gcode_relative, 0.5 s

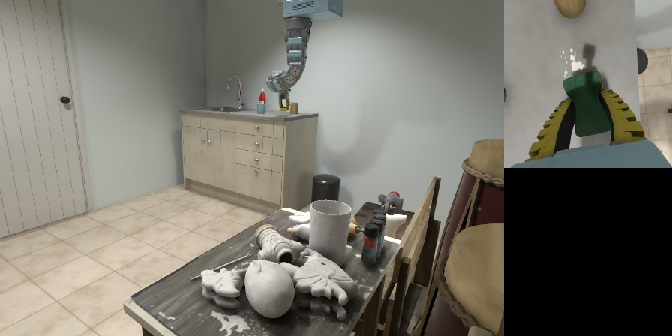R 477 -459 978, 8 -33 -94, -97 -23 0, 42. Base. Camera -974 1772 1150, 61 -75 -26, -78 -63 2

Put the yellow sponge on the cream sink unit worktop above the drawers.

G91 G1 X0.0 Y0.0 Z0.0 A0.0 B0.0 C0.0 S38.5
M100 (base) 0.5 -10.3 4.5
